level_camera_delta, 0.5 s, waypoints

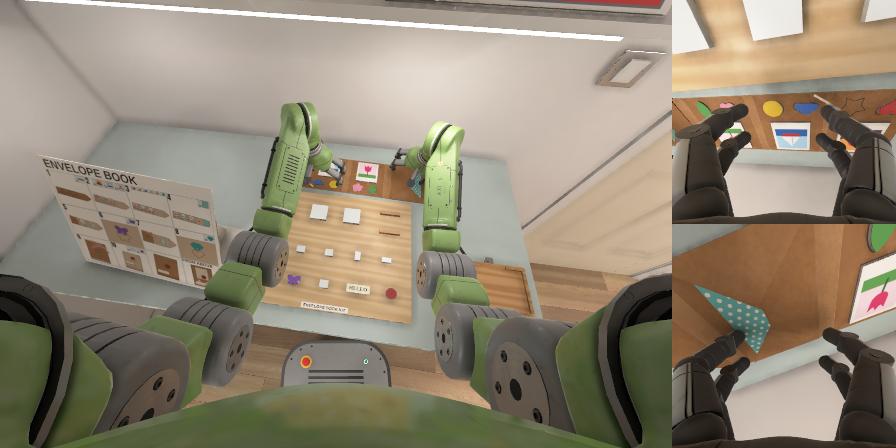R 243 658 578, -2 89 45, -89 -22 40, 87, tips 18 -51 147, 18 51 146, -18 51 146, -18 -51 147. L -35 633 535, 18 96 21, -95 11 30, 80, tips 19 48 147, 18 -48 147, -18 -48 147, -18 48 147. Base. Head 0 60. Camera 692, 0 87 50, 100 0 0

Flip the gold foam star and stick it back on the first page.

R500504499500500501501t500498500i500500500r500500500 L500497505499515501499t500500500i500500500m500501499r500500500 B500500500 E500500
